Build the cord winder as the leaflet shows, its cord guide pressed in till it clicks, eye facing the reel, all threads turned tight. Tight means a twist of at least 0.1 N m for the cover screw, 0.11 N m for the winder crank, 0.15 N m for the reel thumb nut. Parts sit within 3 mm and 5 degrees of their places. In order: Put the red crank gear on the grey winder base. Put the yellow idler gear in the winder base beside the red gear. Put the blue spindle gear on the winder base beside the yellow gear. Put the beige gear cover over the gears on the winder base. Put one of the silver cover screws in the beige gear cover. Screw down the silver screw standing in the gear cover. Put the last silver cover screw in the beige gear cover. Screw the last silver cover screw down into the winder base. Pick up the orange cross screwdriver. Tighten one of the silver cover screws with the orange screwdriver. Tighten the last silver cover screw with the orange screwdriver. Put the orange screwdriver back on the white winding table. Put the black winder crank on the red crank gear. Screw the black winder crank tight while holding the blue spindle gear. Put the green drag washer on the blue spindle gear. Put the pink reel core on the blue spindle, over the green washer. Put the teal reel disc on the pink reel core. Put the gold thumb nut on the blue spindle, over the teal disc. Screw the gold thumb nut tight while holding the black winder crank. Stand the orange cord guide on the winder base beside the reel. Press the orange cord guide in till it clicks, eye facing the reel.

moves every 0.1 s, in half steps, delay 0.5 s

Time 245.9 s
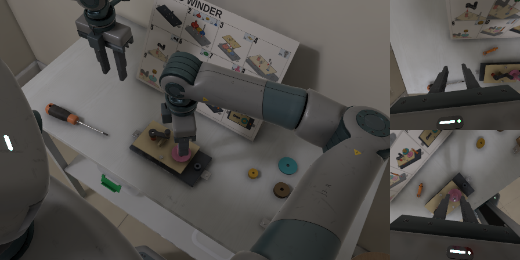C557 R499686359500600500512500401049e575623323 L447682410500600499590500456043e366588407

R672536487
R670546488
R664560490
R654576490
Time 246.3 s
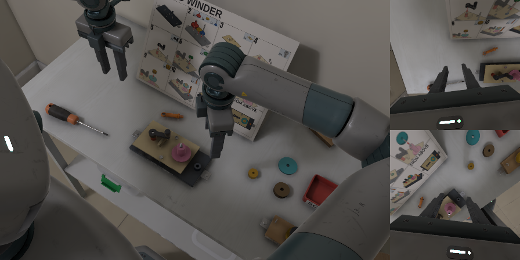C557 R523684358500600500512500401072e591621307 L447682410500600499590500456043e366589407

R625584490
R587580492
R550562494
R522536497
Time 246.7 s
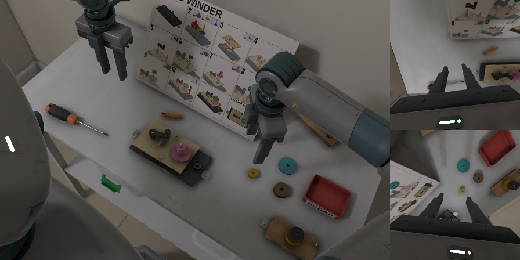C557 R547690357500600500513500401072e601623289 L447682410500600499590500456043e366589407

R508516497502500499500
R502504499
Re500494503
hold
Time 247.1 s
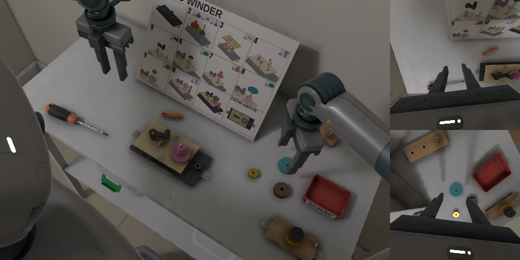C557 R566704356499600499513500401072e604628280 L447682410500600500590500456043e366589407

hold
hold
hold
hold
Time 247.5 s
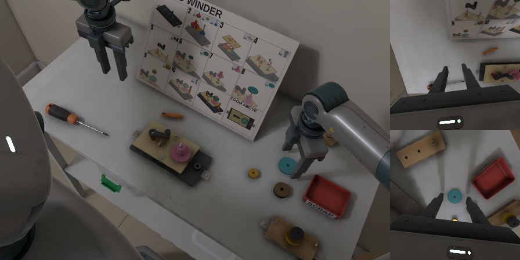C557 R567706356500600500513500401072e604629280 L447682410500600500590500456043e366588407

R499510498
R497520500
R496528498
R496526498
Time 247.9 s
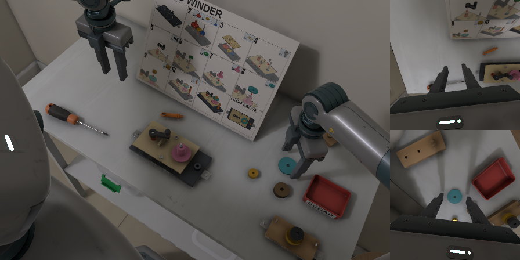C557 R567706356500600500513500401072e604628280 L447682410500600500590500456043e366588407

R499518498
hold
hold
R500500497500500500460
R499498498500500500460
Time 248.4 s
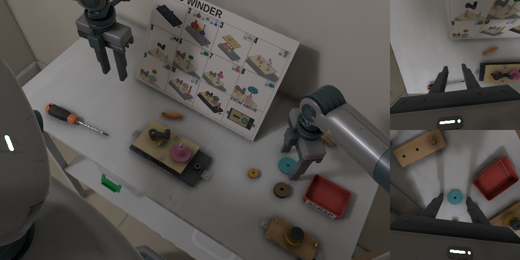C557 R567710356500600500513500401072e603630280 L447682410500600500590500456043e366588407

R499498498500500500460
R499498498500500500490
R500498497500500500490
R500498497500500500490
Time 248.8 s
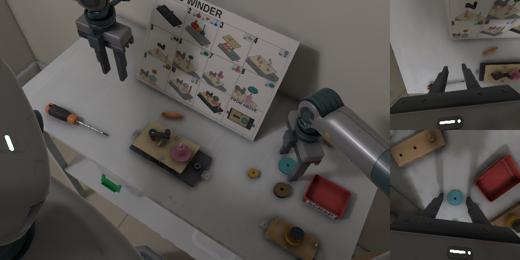C557 R567711356500600500513500401067e603631280 L447682410500600500590500456043e366588407

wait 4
R497476500
R490450500
R464418501500504500500
R434400500500506500500
R399396502500508500500
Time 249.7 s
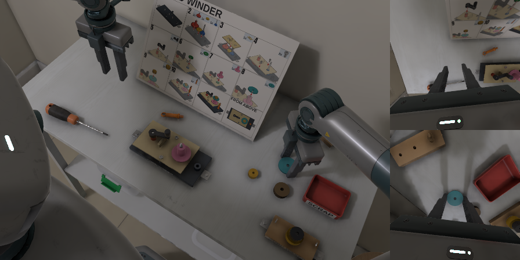C557 R567711356500600500513500401049e603631280 L447682410500600500590500456043e366588407

R375404502500508500500
R359418504500510500500
R349430504498510501500
R341444504498510501500e444480605
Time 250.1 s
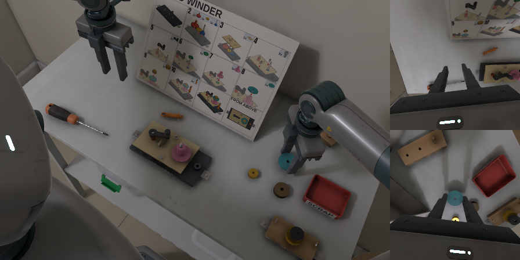C557 R563701357500600500511500401049e603627282 L447682410500600500590500456043e366588407

R336454503498510501500e433480613
R336464503500510500500
R334474504500510500500
R337486504501510502500
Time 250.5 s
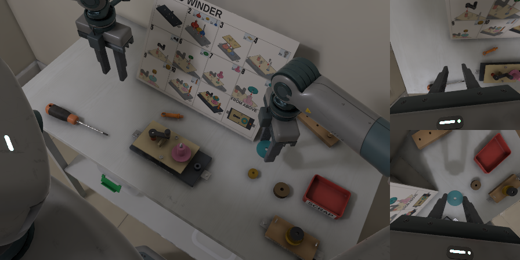C557 R539686358500600500505500400049e599622294 L447682410500600500590500456043e366588407

R346498503501510502500
R381518501501508502500
R421530499
R460528499
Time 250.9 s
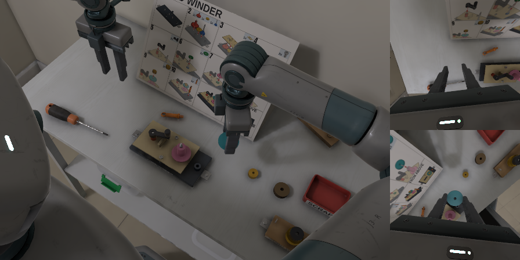C557 R517681358501600500500500400049e587619312 L447682410500600500590500456043e366588407

hold
hold
R498500497
hold
